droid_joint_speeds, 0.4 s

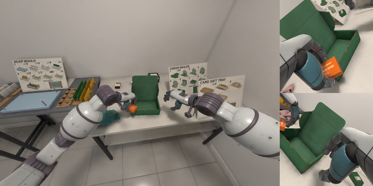R joints 54 60 -40 128 40 -48 29, 649 -169 947, 29 17 -94, 80 49 34, 50, tips 21 22 153, 30 93 154, 6 93 154. L joints 48 34 -29 124 37 -78 15, 642 100 903, 9 -6 -99, -85 52 -11, 49, tips 21 -22 153, 29 -91 155, 6 -92 155. Torso joints 465. Base. Head 4 42. Camera 206 6 1431, 74 5 -67, 7 -100 0

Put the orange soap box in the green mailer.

[0.00, 0.00, 0.00, 0.02, -0.01, -0.01, 0.01, 0.58, 0.000, 0.000, 0.000, 0.000, 0.000, 0.000, 0.000, 0.000, 0.000, 0.24, -0.36, -0.21, -0.30, -0.38, -0.16, 0.23, 0.72, 0.000, 0.000, 0.000, 0.000, 0.000, 0.000, 0.000, 0.000, 0.000, 0.000, 0.000, 0.000, 0.000, 0.00, 0.00]
